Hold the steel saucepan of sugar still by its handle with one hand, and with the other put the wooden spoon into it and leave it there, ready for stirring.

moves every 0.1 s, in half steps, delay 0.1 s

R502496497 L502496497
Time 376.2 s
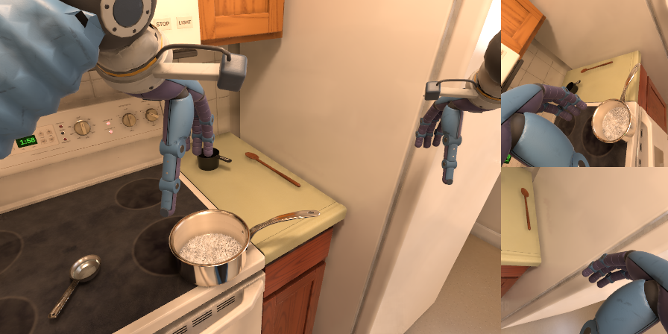C532 R588577379500600500515500599116t515473639i523611642m506611642r489611637e704553336 L480558334500600500485500401116t515527639i523389642m506389642r489389637e403574241

hold
Lr500512501
Lr499550491
Li501500500r500571464
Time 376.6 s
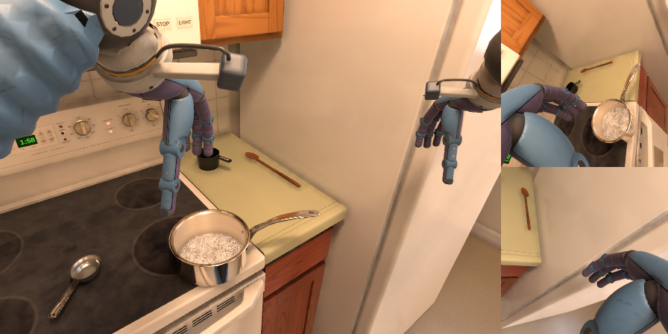C532 R588577379500600500515500599116t515473639i523611642m506611642r489611637e704553336 L480558334500600500485500401116t515527639i523389642m506389642r489392638e403574241

Lr502558437
Lr502525448
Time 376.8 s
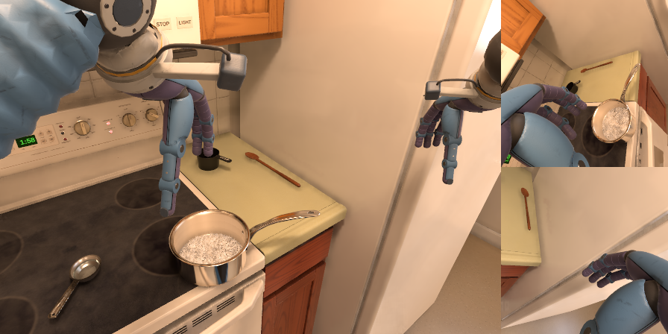C532 R588577379500600500515500599116t515473639i523611642m506611642r489611637e704553336 L480558334500600500485500401116t515527639i523389642m506389642r489428633e403574241

hold
Lr501500493
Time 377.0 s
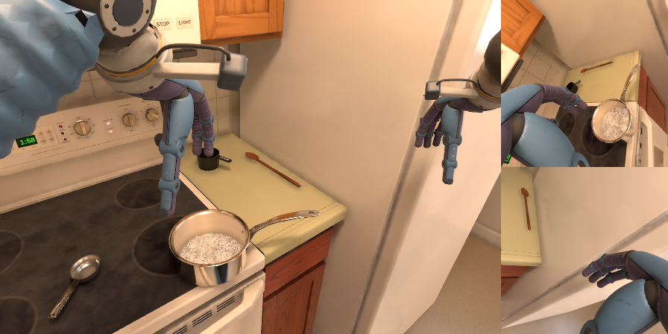C532 R588577379500600500515500599116t515473639i523611642m506611642r489611637e704553336 L480558334500600500485500401116t515527639i524389642m506389642r491469578e403574241

hold
R498500499t500503501i500497500m500496500r500497500 L506502509500502500500t500497501i500503500m500503500
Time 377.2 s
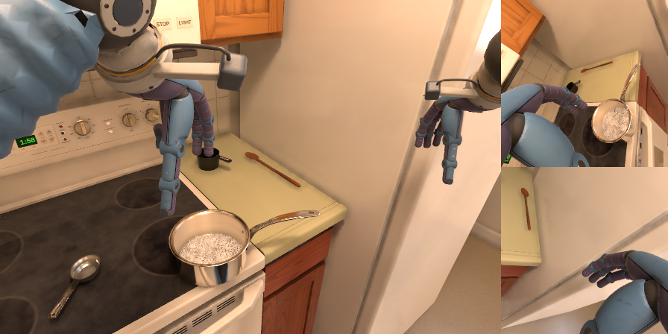C532 R588577379500600500515500599116t515473639i523611642m506611642r489611637e704553336 L480558334500600500485500401116t515527639i524389642m506389642r491468572e403574241

R492506501500498500500t500508503i500495501m500497500r500494500e488490499 L512512528500504500500t500492503i500504501m500504500r500500498
R484512506500496500500t500501500i500499500m500499500r500499500e484488501 L518524551502508501500t500498501i500501500m500501500r500500499
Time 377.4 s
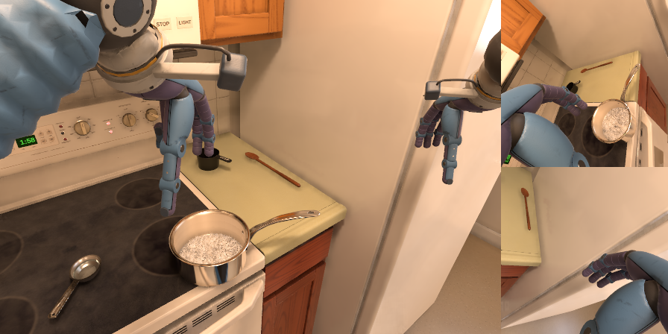C532 R587577379500600500515500599116t515474639i523610642m506610642r489611637e704553336 L481558335500600500484500401116t515527639i524390642m506390642r491469571e403574242

R478512507t500501501i500498500m500497500r500498500e480494508 L521532571503512500500t500498501i500503500m500503500
R474514509502496501500t500502501i500497500m500495500r500495500 L525538583501514498500t500497500i500503499m500505500r500500501
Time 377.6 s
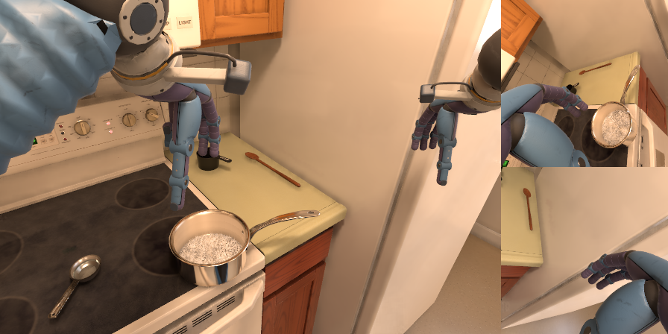C532 R586579379500600500514500599115t515478641i523607643m506608642r489607637e703551336 L482561340500600500482500402114t515522641i524392643m506392642r491469570e403573245

R472518509500494500500t500506501i500496500m500495500r500495500 L528542590501514498500i500504500
R467520509500494500500i500494500m500495500r500495500 L531542592503514500500t500495501i500505500m500505500
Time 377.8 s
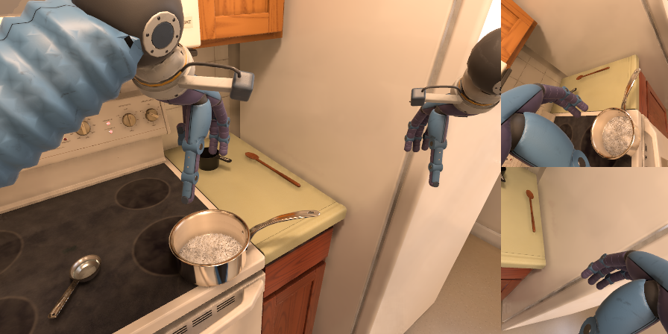C532 R583581381500600500513500599113t515478640i523606643m506605642r490606637e700552337 L485565349500600500477500403112t515522641i524395642m506395642r491469570e402572251

R464522509500494500500t500504500i500496500m500495500r500495500 L531542592503514500500t500493501i500506500m500505500
R462524510502494501500t500506500i500494500m500495500r500495500 L530542589503514500500t500493503m500505500
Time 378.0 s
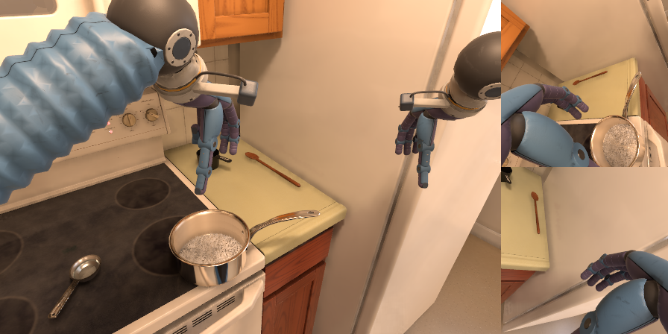C532 R579583382501600499511501599106t515481641i523602643m506602642r490602637e698552339 L488570359500600500472500404106t515519641i524397642m506398642r491469571e403569257

R462524513502494501500t500506503m500495500r500495500 L529542591504514498500t500494501i500505500m500505500
R462524513500494500500t500508499i500494500m500495500r500495500 L528542593504516498500t500493499i500505500m500505500
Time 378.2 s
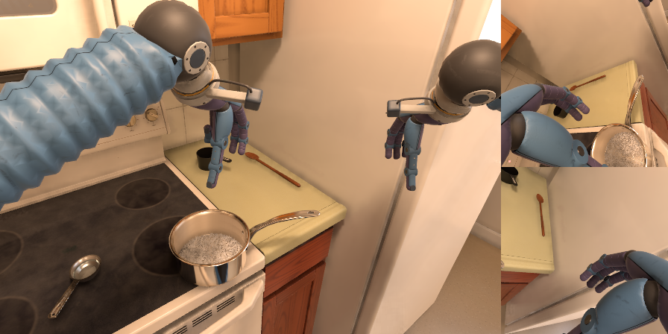C532 R575586384501600500508500600099t515485643i523599643m506599642r490599637e695553342 L491575369500600500467500406097t515514643i524401642m506401642r491468571e404567264

R461524514500492500500t500506498m500495500r500495500 L530542594504516498500i500505500m500505500
R462524513501492498500i500494500m500495500r500495500 L530542594503514500500i500505500m500505500
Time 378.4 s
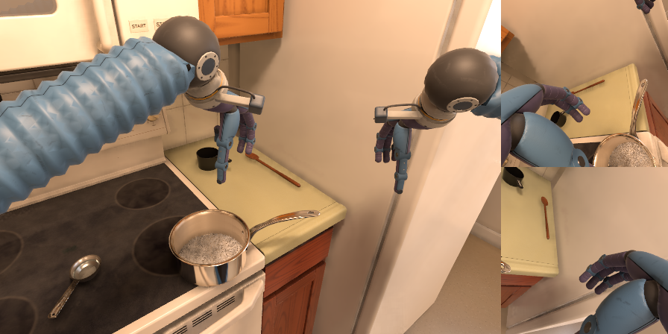C532 R571589385501600500506500600091t515489644i523596643m506595642r490595637e691554344 L494580379501600501461501408089t515508643i524405642m506405642r491468571e405564270

R463524511501494498500m500495500r500495500 L530542594503514500500i500505500m500505500
R462524510502494501500t500503501i500494500m500495500r500495500 L529542591504514498500t500497500i500505500m500505500
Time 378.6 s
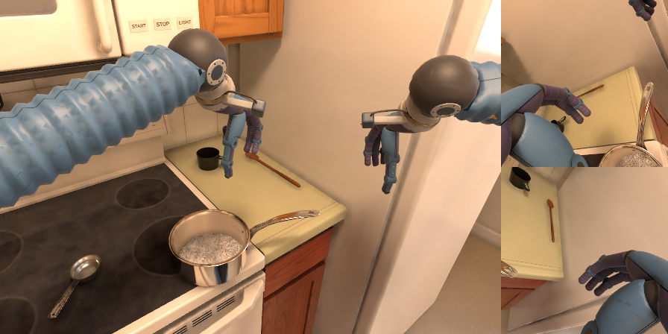C532 R566592387502600500503500600084t515494642i523592643m506592642r490592637e688556347 L496585389501600501456501410083t515507642i524408642m506408642r491468571e408561277

R460524511502494501500t500509499m500495500r500495500 L529542591504514498500t500491499i500505500m501505500
R462524513500494500500t500510500i500493500m500495500r500495500 L528540593504514498500t500490500i500505500m501505500
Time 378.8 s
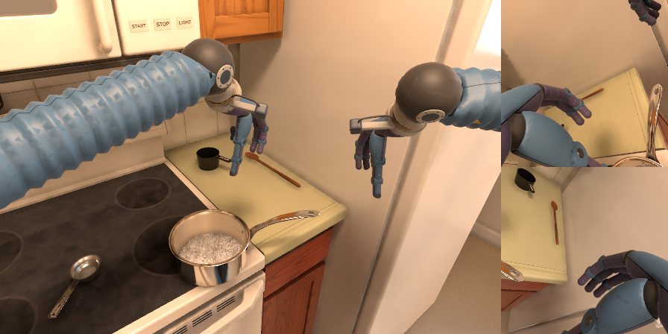C532 R562595388502600500501500600083t515491643i523589643m506589642r490589637e684557349 L499589399501600501452502412082t515509643i524411642m506411642r491468571e410558285

R462524513500492500500t500507501m500495500r500495500 L530542594504514498500t500492501i500505500m500505500e532484581
R461524514502492501500i500495500m500495500r500495500 L530542594502514497500i500505500m500505500e534488584
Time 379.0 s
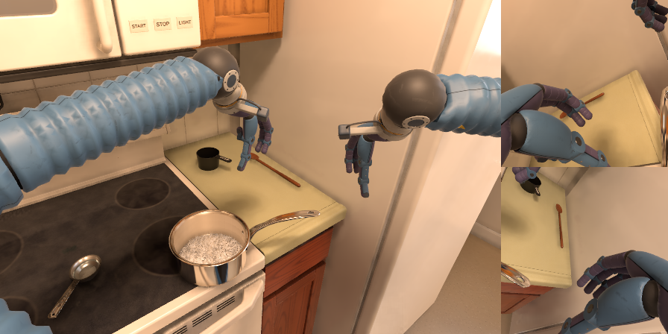C532 R558598390502600500499500600072t515499643i523585643m506586642r490585637e681558351 L502594409502600502447503415071t515501643i524414642m507415642r491468571e413556293

R462524513502494501500t500504500i500495500m500495500r500495500 L530540594503514500500t500495501i500505500m500505500
R462524513500494500500i500495500m500495500r500495500 L530540594503516500500t500495501i500507500m500505500
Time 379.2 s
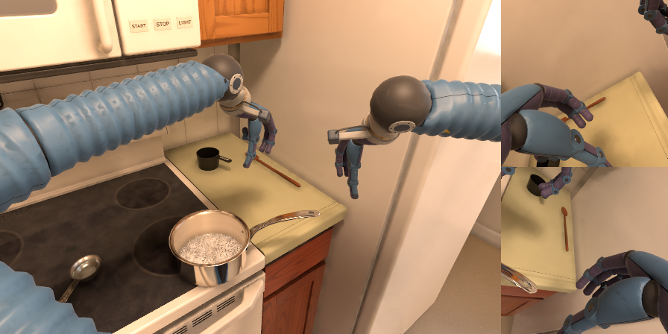C532 R553600392502600500496500600065t515502643i523582643m506582642r490582637e677559353 L505599419502600502443503418064t515497643i524418642m506418642r491468571e417554301

R460524511500494500500t500502500i500498499m500499499 L528542593504516498500t500495501m500505500
R462524513500494500500t500510502i500493499m500496499 L528542593504514498500t500496500i500505500m500505500
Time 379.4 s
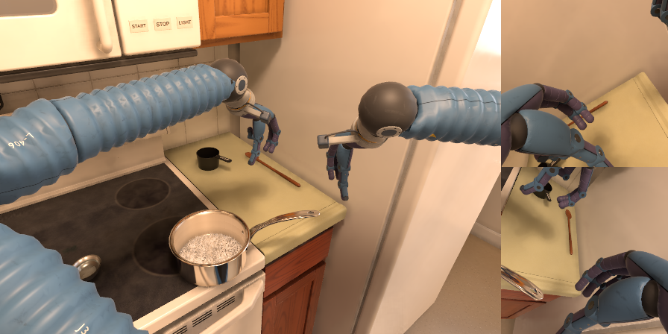C532 R549603394502600500494500600059t515505643i523578643m506579642r490579637e674561355 L508604429502600502438503421058t515494644i524422642m506421642r491468571e421553310

R463524511500494500500t500501500i500499500m500498500 L528542593504514498500t500496500i500505500m500505500
R467524509502494501500t500504501i500498500e465514515 L530540594503514500500t500496500i500505500m500507500
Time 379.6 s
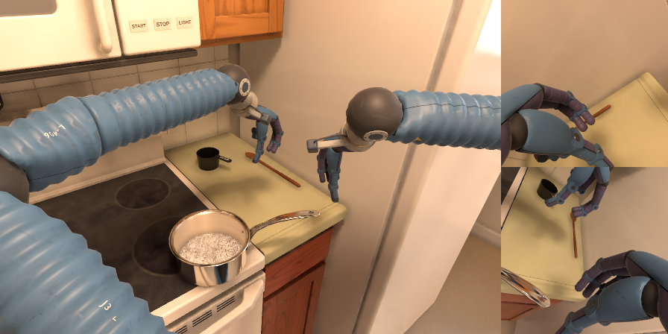C532 R545606395503600500492500600055t515507644i523576642m506578641r490577637e670562357 L511609439503600503434504425051t515491644i524425642m506424642r491468571e425555319

R470524508502494501500t500496499i500502500 L530542594503514500500t499495500i500505500
R475526507 L530542589503514500500t499495500i500505500m500505500
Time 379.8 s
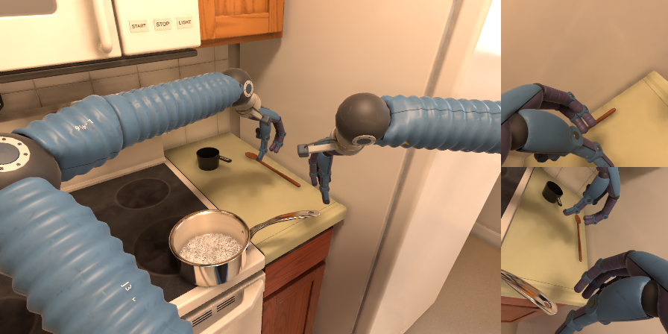C532 R541609397503600500489500599052t515509644i523575642m506576642r490577637e667563358 L514614449503600503430504428045t515489644i524429642m506428642r491468571e430557328

R481528506500496500500 L528546585504512498500t500495500i500505500m500505500
R485528504 L527550580504510498500i500501500m500502500
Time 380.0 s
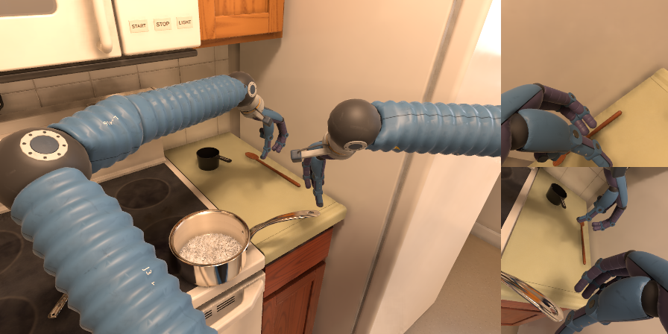C532 R538612398503600500488500599054t515507644i523576642m506576642r490577637e664565359 L517619459504600503427505432038t515485644i524432642m506432642r491468571e435560338

R492524501502498501500 L526556574501508498500t500489501i499505499m500505498r500500497
R497522498 L525560569500506500500t500499500i500502500m500501500r499500500e549542573
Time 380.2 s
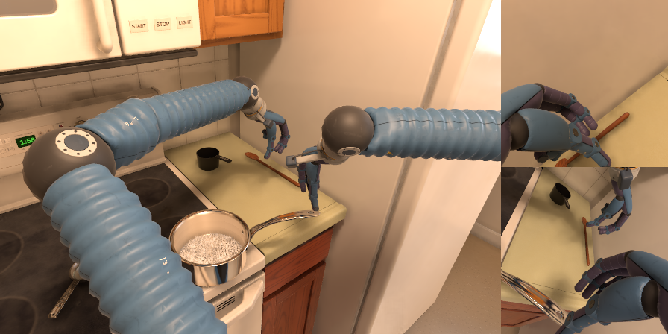C532 R536616399503600500486500599055t515507644i523576642m506576642r490577637e663566360 L520624468504600504424506435032t515482644i524434642m506435642r491468571e439563346

R500518497 L523566565503504500500t500495500i500503499m500503499r499500500e547544569
R501510498 L523568558t500504499i500499500m500499501r500500501
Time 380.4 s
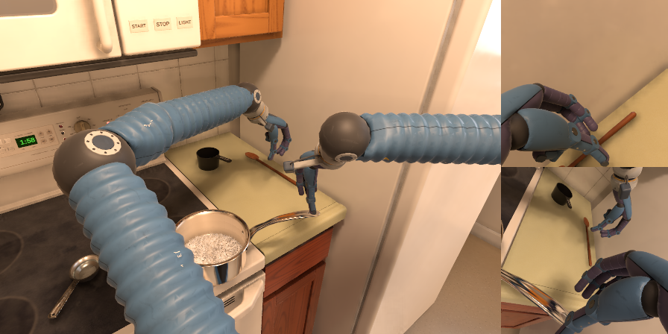C532 R536618399503600501486500599055t515506644i523576642m506576642r490577637e662568361 L522631476505600503423505437025t515477645i523437642m506437641r491469569e444567353

L522570552
R502498497 L516562543i500499501
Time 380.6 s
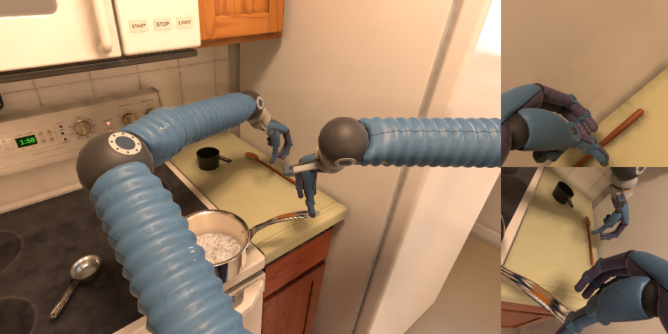C532 R536620399502600501486500599055t515506644i523576642m506576642r490577637e662568362 L524639482505600503422506438025t515477645i523437641m506437641r491468570e448571359

L513548534
L509526518t500502500
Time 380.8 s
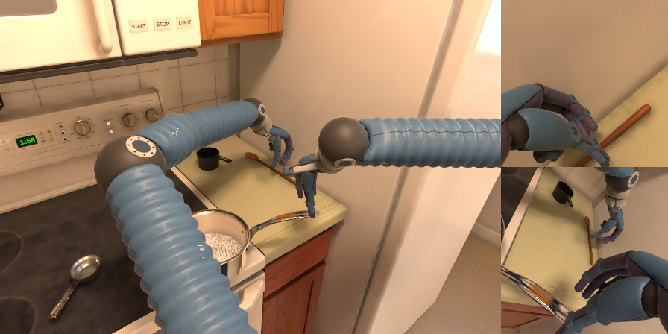C532 R536620399502600501486500599055t515506644i523576642m506576642r490577637e662568362 L526646487505600503422506438028t515479644i523436642m506436642r491468570e451575363

L507508505
hold
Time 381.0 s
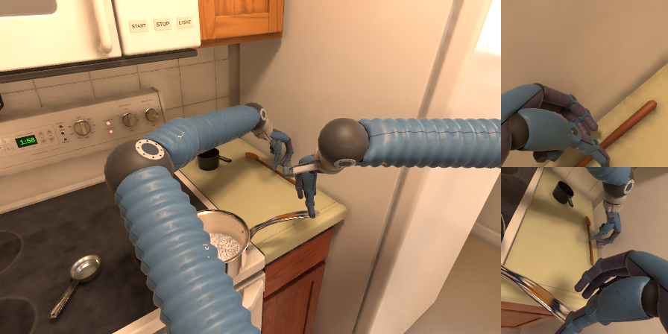C532 R536620399502600501486500599055t515506644i523576642m506576642r490577637e662568362 L527650490505600504422506438028t515480644i523436642m506436642r491468570e453578366

hold
hold
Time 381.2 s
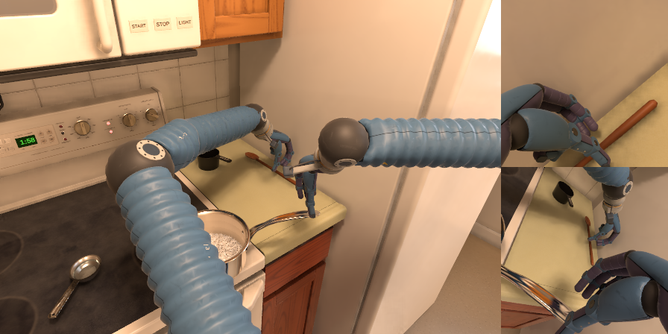C532 R536620399502600501486500599055t515506644i523576642m506576642r490577637e662568361 L527650490505600504422507438030t515481644i523436642m506436642r491468570e453578366

R501496498
hold
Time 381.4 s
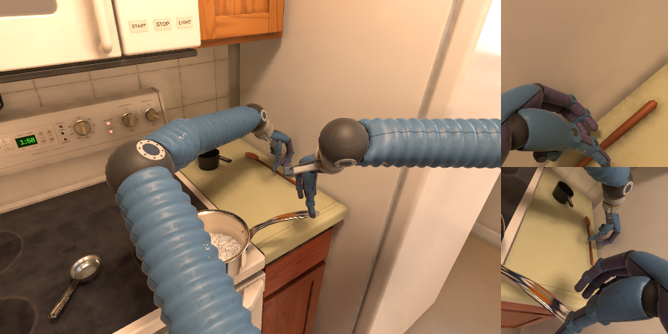C532 R536620399502600501486500599055t515506644i523576642m506576642r490577637e662568361 L527650490505600504422507438030t515481644i523436642m506436642r491468570e453578366

R502494497 L502494497
R503492495 L503490495
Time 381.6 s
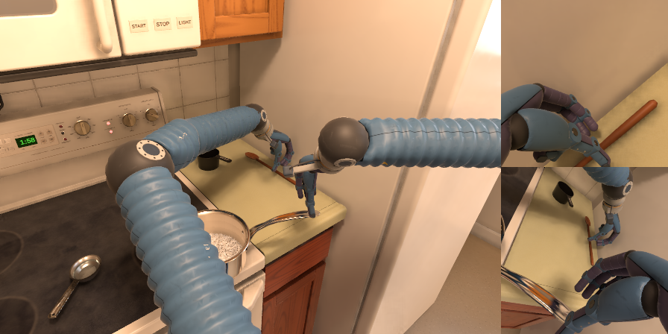C532 R536620399502600501486500599055t515506644i523576642m506576642r490577637e662568362 L527650490505600504422507438030t515481644i523436642m506436642r491468570e453578366

hold
hold
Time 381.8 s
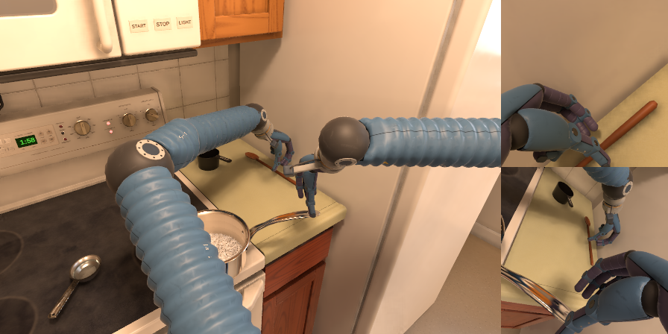C532 R536620399502600501486500599055t515506644i523576642m506576642r490577637e662568361 L527650490505600504422507438030t515481644i523436642m506436642r491468570e453578366

hold
R501512498t500501500m500499500r500499500 L501514506499502502500t500499500i500501500m500501500
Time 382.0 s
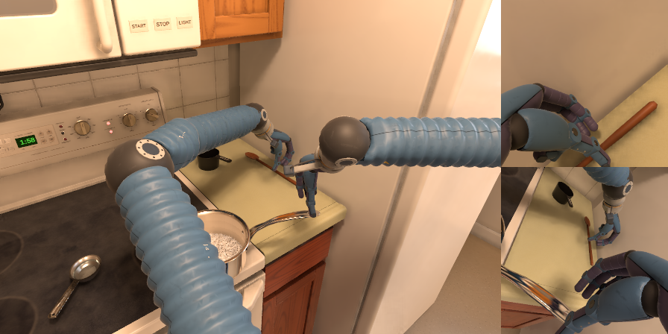C532 R536620399502600501486500599055t515506644i523576642m506576642r490577637e662568361 L527649490505600504422507438030t515481644i523436642m506436642r491468570e453577366

R501526498498498499500t500505500i500496500m500496500r500495500 L501530513t500497500
R503534500m500495500 L502538514t500492501i500504499m500504499r500500498
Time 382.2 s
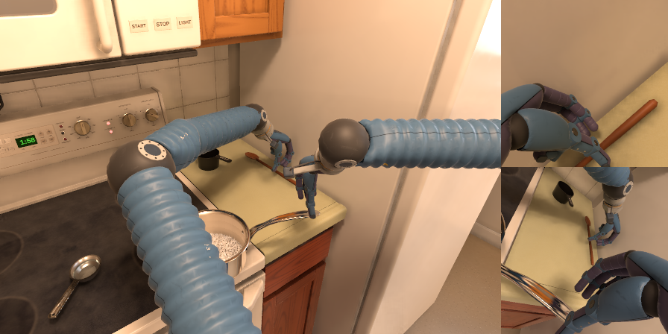C532 R536622399502600501486500599054t515507644i523576642m506576642r490577637e662568362 L527652491505600504422506438029t515480644i523436642m506436642r491468570e454578366

R503530500500500500500t499504500i500496500m500495500r500495500 L503532507t500498500i500503500m500503500r500500501
R502528497t499503500i500499500m500499500 L502518501t500497499i500505500m500504500r500500501
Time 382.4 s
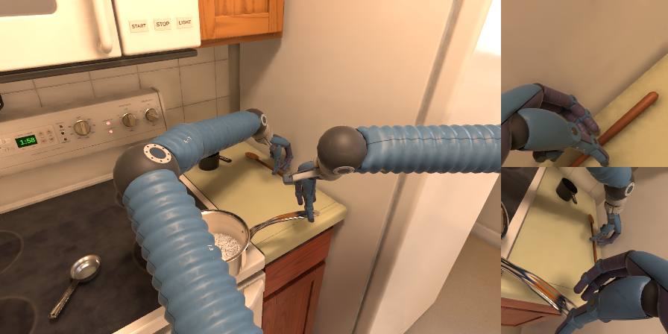C532 R536625399503600500485501599045t515512644i523572642m506572642r490573637e662570362 L527656493504600503422506438022t515476645i523439642m506439642r491468569e455581368

R502524494t500508501i500496500m500499500r500495500 L501508496t500498499i500504500m500504500
R502514497t500503500i500498500m500498500r500498500 L502502497t500495500i500505500m500505500
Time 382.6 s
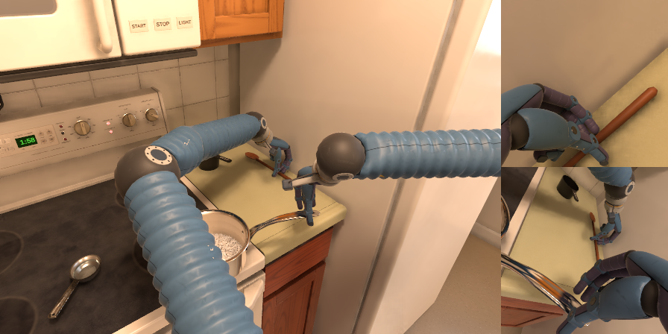C532 R536629399503600500486500599042t515514644i523571642m506571642r490571637e663572363 L527658493504600503422506438019t515475644i523441642m506441642r491469570e455582369

Ri500496500m500496500r500497500 Lt500496500i500504500m500504500
Rt500504500m500499500r500499500 Lt500496500i500501500m500501500
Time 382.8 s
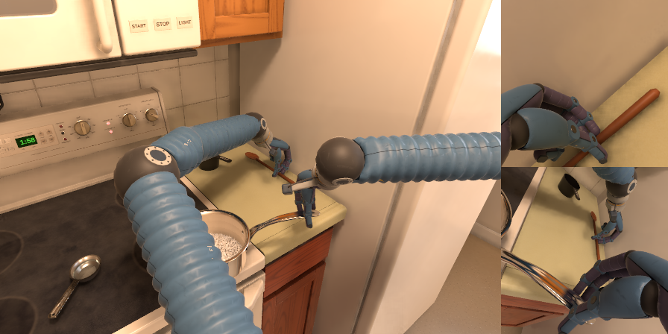C532 R536630399503600500486500599037t515518645i523569642m506569642r490568637e663573364 L527658492504600504422506438014t515474644i523444642m506444642r491468570e455583369

Rt500501500i500500501m500499500 L501500498t501490500i500502499m500502499r500500497
Rt500502500i500498500m500497500r500496500 Lt501484500i499505498m500504498r500500496
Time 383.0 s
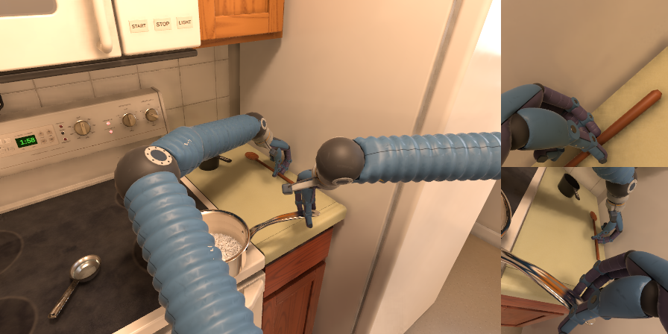C532 R536630399503600500486500599034t515519645i523567642m506568642r490567637e663573364 L527659493504600504422506438013t514473644i523445642m506445642r491468570e455583369

Ri500495500m500496500 Lt501481499i499507497m500506497
Ri500499500m500501500 Lt501489499i499504498m500504498r500499496
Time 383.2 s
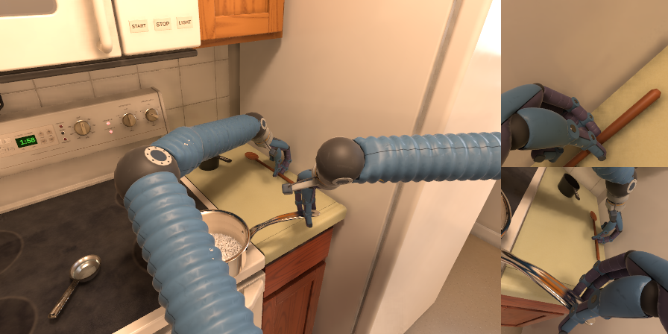C532 R536630399503600500486500599032t515519644i523566642m506566642r490565637e663573364 L527659492504600503422506438008t515470644i523446642m507446641r491468567e455583369

Rt500507500i500497499m500500499 L504500498t501494499i500502499m499502499
Rt500512500i499495498m500497499 Lt501495500i500501500r500499497
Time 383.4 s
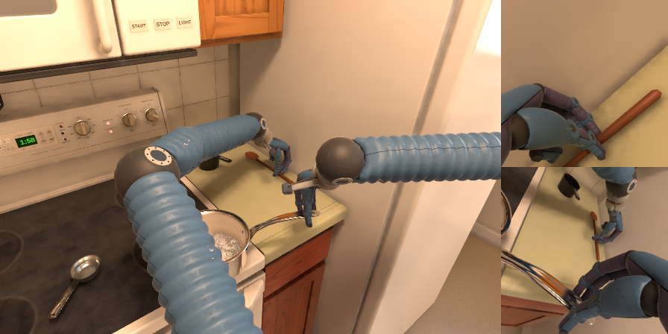C532 R536630399503600500486500599031t515520644i523565642m506566642r490563637e663573364 L527659493504600503422506438008t514470644i523446641m507446641r491468565e455583369

Rt500511500r500497500 L501500496r500499499
Rt501513500i499493498m500496499 L491500489m500502500
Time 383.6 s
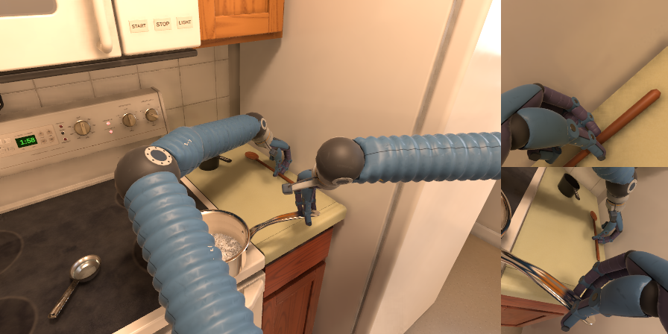C532 R536630399503600500486500599023t515526644i523563642m506565641r490563637e663573364 L527659493504600504422506438009t514470644i524446642m506446641r491467563e455583369

Rt501514500i499492498m500496499 L478500482t501494500i499503499r500500501
Rt501516500i499490498m500494499r500497499 L467500474
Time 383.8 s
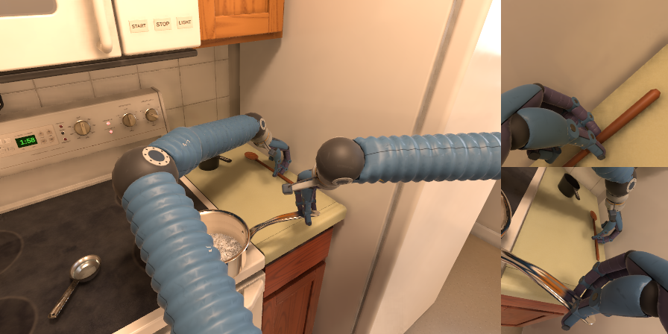C532 R536630399503600500486500599022t515527645i522563641m506564641r490562638e662573364 L526659492504600504422506438008t515469644i524445642m506445642r491467563e454583368

Rt501515499i499489497 L462500471
L462500471e473506483
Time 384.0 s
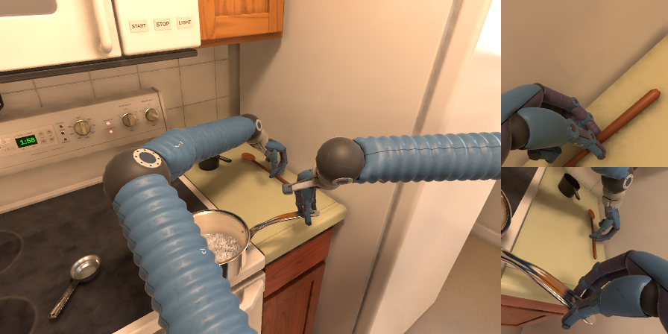C532 R536630399503600500486500599020t515528645i522563642m506564642r490561638e662573364 L522659489505600504422506438008t515469644i523445642m506445642r491467564e451583366

L468500476t500497500i500503499e479504485
L481500485t500499500i500501500m500501500
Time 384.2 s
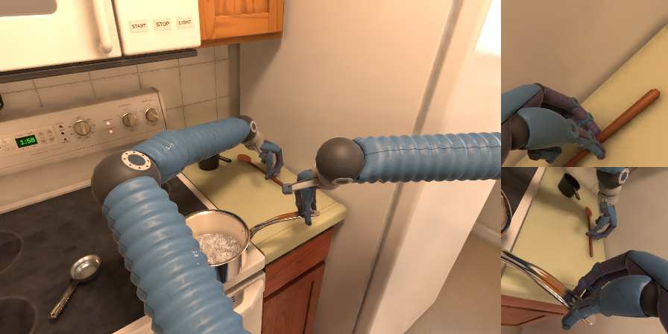C532 R536630399503600500486500599021t514527645i523562642m506563642r490561637e663573364 L519659487505600504422506438008t515469644i523445642m506445642r491467564e447582363

Lt500501500i500499500m500499500
hold
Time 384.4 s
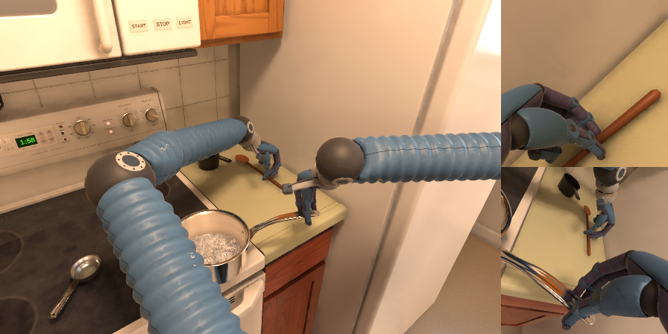C532 R536630399503600500486500599021t514527645i523562642m506563642r490561637e663573364 L517659486505600504422506438009t514469644i524445642m506444642r491467564e445582362

L501500496t500501500i500499500m500499500
Lt500502500i500499500m500499500
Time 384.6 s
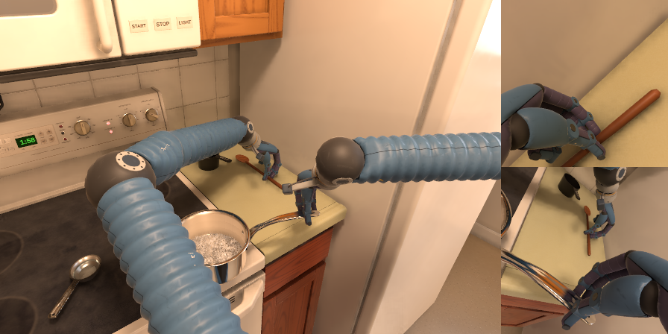C532 R536630399503600500485500599021t514527645i523562642m506563642r490561637e663573364 L517659486505600504422506438010t514469644i524444642m506443642r491467564e445582362

Lt500505501i500497500m500497500
Lt501510501i500494500m500494500r500501502
L500500497t501512500i500495500m500495500r500501504
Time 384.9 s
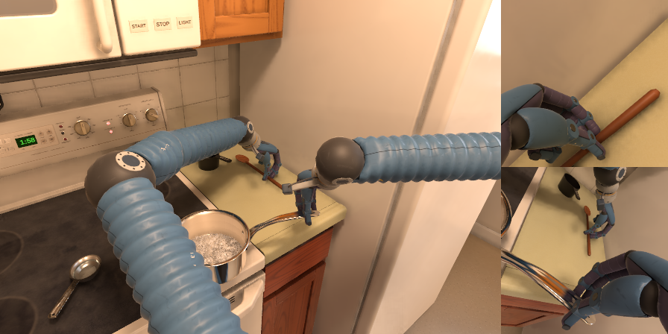C532 R536630399503600500485500599021t514527645i523562642m506563642r490561637e663573364 L517659486505600504422506438012t514469644i524442642m506442642r491467564e445582362

Lt501513500i500498500m500499500r500501505
L501498496499500502500t500512499m500501500
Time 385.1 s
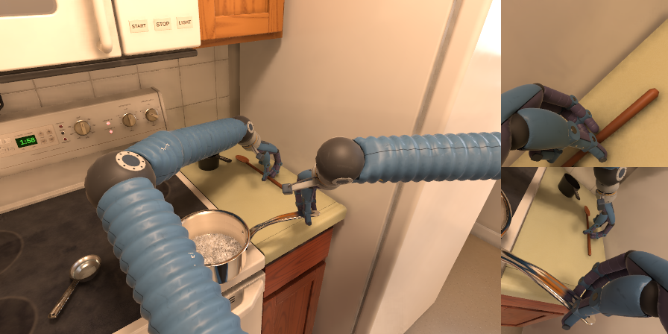C532 R536630399503600500486500599021t514527645i523562642m506563642r490561637e663573364 L517658486505600504422506438020t515474645i524438642m506437642r491468566e445582362

L507484490495500507500t500512499i500499500m500499500r500500502
L515470486489500512500i500499500m500499500r500500501
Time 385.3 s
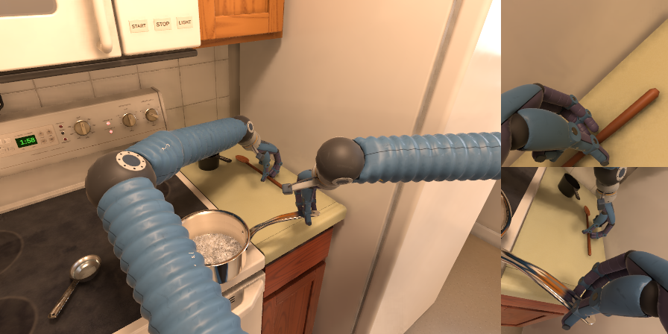C532 R536630399503600500486500599021t514527645i523562642m506563642r490561637e663573364 L517658486504600503422505438025t515479645i524438642m506438642r491468569e446581362

L522468486488500514500t500502500
L522480486491500513500t500496500
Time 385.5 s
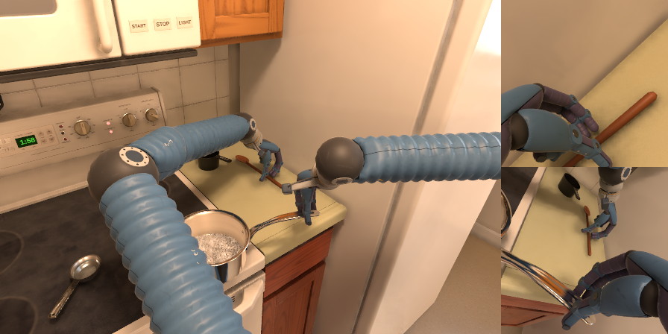C532 R536630399503600500486501599021t514527645i523562642m506563642r490561637e663573364 L518656484500600500421500438033t515486644i524437642m506437642r491468570e448578362

L511492491494500508500t500495500
L503496495t500495500
